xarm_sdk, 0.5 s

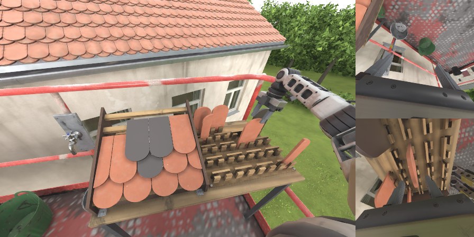R 431 -584 229, 3 21 -98, -98 17 1, 52. L 365 425 401, 29 25 -93, -36 92 13, 110. Base. Head -21 37. Camera 121 -30 591, 75 -28 -61, -35 -94 0
right.set_servo_cartesian([430.8, -584.4, 228.9, 179.7, 12.0, -100.0])
right.set_gripper_position(405)
left.set_servo_cartesian([365.0, 425.2, 401.4, 171.7, 20.8, -161.9])
left.set_gripper_position(850)
base.move(0.0, 0.0, 0.0)
head.move(-20.5, 37.3)

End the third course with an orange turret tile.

right.set_servo_cartesian([431.4, -584.2, 191.8, 180.2, 11.9, -99.9])
left.set_servo_cartesian([365.2, 425.0, 401.5, 171.7, 20.8, -161.9])
